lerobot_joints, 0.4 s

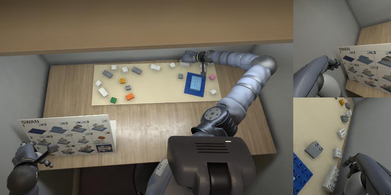R joints 37 95 -80 88 -20 10 69, 419 -611 55, 24 -36 -90, 83 56 0, 54, tips 15 0 124, 15 93 125, 6 44 74, -10 41 66, -21 39 59. L joints 60 65 -34 119 66 -94 41, 502 314 340, 0 0 -100, -100 0 0, 96, tips 15 12 123, 21 -106 124, 4 -106 125, -13 -107 122, -28 -104 102. Torso joints 737. Camera 167 85 1098, 24 -29 -93, -74 -68 2
{"right_j1.pos": 37.1, "right_j2.pos": 94.6, "right_j3.pos": -80.0, "right_j4.pos": 87.9, "right_j5.pos": -19.8, "right_j6.pos": 10.0, "right_j7.pos": 68.7, "right_grip.pos": 56, "right_thumb_x.pos": 15.2, "right_thumb_y.pos": -0.2, "right_thumb_z.pos": 124.4, "right_index_x.pos": 15.3, "right_index_y.pos": 93.2, "right_index_z.pos": 125.2, "right_middle_x.pos": 6.1, "right_middle_y.pos": 43.7, "right_middle_z.pos": 74.3, "right_ring_x.pos": -9.9, "right_ring_y.pos": 40.7, "right_ring_z.pos": 66.3, "right_little_x.pos": -21.1, "right_little_y.pos": 39.5, "right_little_z.pos": 59.4, "left_j1.pos": 60.3, "left_j2.pos": 64.6, "left_j3.pos": -34.4, "left_j4.pos": 119.4, "left_j5.pos": 65.5, "left_j6.pos": -94.0, "left_j7.pos": 41.0, "left_grip.pos": 100, "left_thumb_x.pos": 15.0, "left_thumb_y.pos": 12.0, "left_thumb_z.pos": 123.1, "left_index_x.pos": 21.1, "left_index_y.pos": -105.6, "left_index_z.pos": 124.2, "left_middle_x.pos": 4.0, "left_middle_y.pos": -106.2, "left_middle_z.pos": 125.3, "left_ring_x.pos": -12.6, "left_ring_y.pos": -106.9, "left_ring_z.pos": 121.5, "left_little_x.pos": -28.2, "left_little_y.pos": -104.4, "left_little_z.pos": 102.2, "t1.pos": 737.3}

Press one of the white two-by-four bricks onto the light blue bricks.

{"right_j1.pos": 40.6, "right_j2.pos": 91.5, "right_j3.pos": -85.6, "right_j4.pos": 84.8, "right_j5.pos": -7.5, "right_j6.pos": 9.6, "right_j7.pos": 55.8, "right_grip.pos": 42, "right_thumb_x.pos": 15.4, "right_thumb_y.pos": 8.4, "right_thumb_z.pos": 124.4, "right_index_x.pos": 15.3, "right_index_y.pos": 82.3, "right_index_z.pos": 125.2, "right_middle_x.pos": 6.1, "right_middle_y.pos": 43.7, "right_middle_z.pos": 74.4, "right_ring_x.pos": -9.9, "right_ring_y.pos": 40.8, "right_ring_z.pos": 66.4, "right_little_x.pos": -20.8, "right_little_y.pos": 39.5, "right_little_z.pos": 59.3, "left_j1.pos": 60.2, "left_j2.pos": 64.6, "left_j3.pos": -34.4, "left_j4.pos": 119.4, "left_j5.pos": 65.6, "left_j6.pos": -94.0, "left_j7.pos": 41.0, "left_grip.pos": 100, "left_thumb_x.pos": 15.0, "left_thumb_y.pos": 12.0, "left_thumb_z.pos": 123.1, "left_index_x.pos": 21.1, "left_index_y.pos": -105.6, "left_index_z.pos": 124.2, "left_middle_x.pos": 4.0, "left_middle_y.pos": -106.2, "left_middle_z.pos": 125.3, "left_ring_x.pos": -12.6, "left_ring_y.pos": -106.9, "left_ring_z.pos": 121.5, "left_little_x.pos": -28.2, "left_little_y.pos": -104.4, "left_little_z.pos": 102.2, "t1.pos": 737.3}
